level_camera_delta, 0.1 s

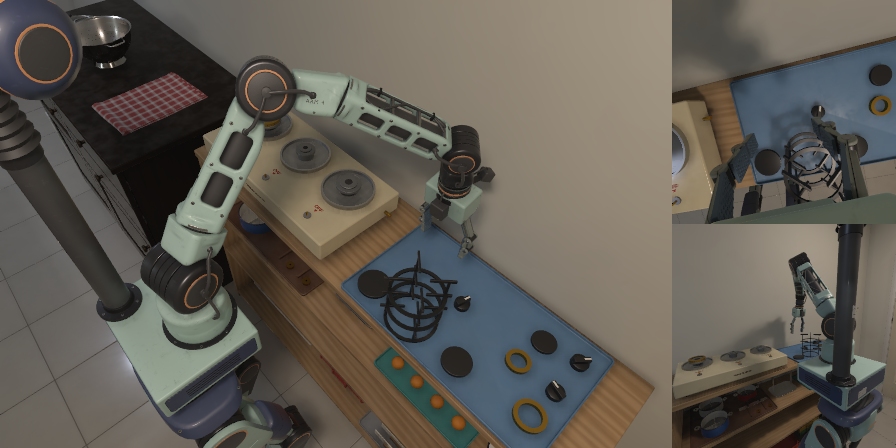R 252 798 651, 10 99 10, 69 1 -73, 93. Base. Camera 980, 1 76 65, 100 -1 0

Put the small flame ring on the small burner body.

R533508461499501500500 B500500500
